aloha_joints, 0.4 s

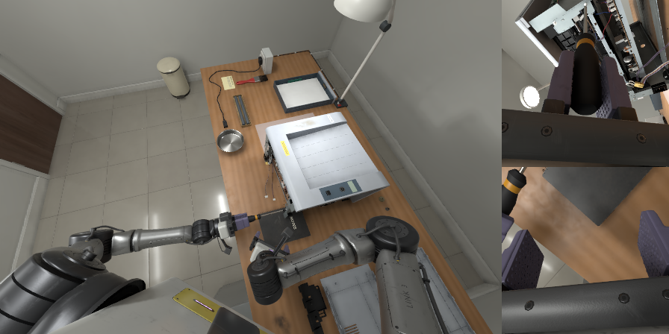R joints 60 14 -119 139 24 -110 130, 233 -42 195, 47 -1 -88, -2 -100 0, 94. L joints -11 41 -53 112 -146 -19 -146, 277 76 133, 63 -78 0, 47 38 -80, 24. Torso joints 461. Base. Head 24 66. Camera 214 24 827, 37 17 -91, 41 -91 0
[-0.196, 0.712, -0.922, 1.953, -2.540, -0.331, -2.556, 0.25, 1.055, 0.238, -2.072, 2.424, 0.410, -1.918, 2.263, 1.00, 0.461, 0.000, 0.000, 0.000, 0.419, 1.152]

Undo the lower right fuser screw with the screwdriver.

[-0.163, 0.695, -0.940, 1.947, -2.484, -0.310, -2.481, 0.00, 1.058, 0.243, -2.072, 2.425, 0.410, -1.916, 2.261, 1.00, 0.461, 0.000, 0.000, 0.000, 0.418, 1.151]
